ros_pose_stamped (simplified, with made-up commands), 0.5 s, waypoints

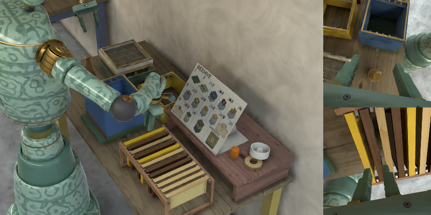R 364 -356 236, -16 -1 -99, 1 -100 0, 20. L 400 250 385, 0 -58 -82, -100 0 0, 62. Base. Camera -416 -1767 1664, 40 66 -64, 86 -51 0
right_pose: {position: {x: 0.3636, y: -0.3563, z: 0.2361}, orientation: {x: 0.997, y: 0.004, z: -0.081, w: 0.003}}
right_gripper: {position: 0.0204}
left_pose: {position: {x: 0.3999, y: 0.2503, z: 0.3852}, orientation: {x: 0.674, y: -0.674, z: 0.214, w: 0.214}}
left_gripper: {position: 0.0622}
base: {forward: 0.0000, left: 0.0000, turn_left: 0.000}

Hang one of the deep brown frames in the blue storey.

right_pose: {position: {x: 0.3625, y: -0.3534, z: 0.1557}, orientation: {x: 0.996, y: 0.004, z: -0.085, w: 0.000}}
left_pose: {position: {x: 0.3999, y: 0.2502, z: 0.3852}, orientation: {x: 0.674, y: -0.674, z: 0.214, w: 0.214}}
base: {forward: -0.0001, left: 0.0000, turn_left: 0.000}
